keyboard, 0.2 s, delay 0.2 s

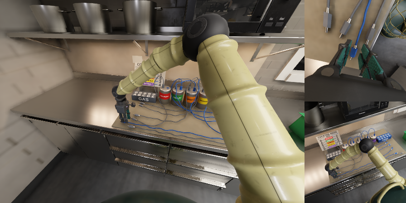R -195 544 523, 0 100 0, -21 0 -98, 30. Base. Camera 604, 0 60 80, 100 0 0

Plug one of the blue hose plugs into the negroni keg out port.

> f9 s1 x1
